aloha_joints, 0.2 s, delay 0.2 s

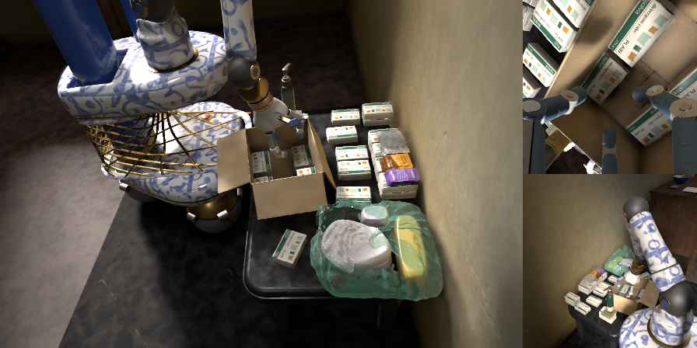R joints 26 45 -25 124 82 35 45, 375 -244 98, 30 12 -95, -93 -21 -32, 61, tips 0 -38 147, 33 19 147, -34 19 146. Torso joints 184. Base. Camera 414 -1022 777, -11 70 -71, 99 2 -13
[0.460, 0.781, -0.443, 2.170, 1.438, 0.610, 0.782, 0.43, 0.000, -0.038, 0.147, 0.033, 0.019, 0.147, -0.034, 0.019, 0.146, 0.184, 0.000, 0.000, 0.000]

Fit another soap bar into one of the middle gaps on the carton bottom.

[-0.037, 0.757, -0.695, 1.961, 0.772, 0.698, 1.229, 0.62, 0.000, -0.052, 0.147, 0.045, 0.026, 0.147, -0.046, 0.026, 0.146, 0.184, 0.000, 0.000, 0.000]
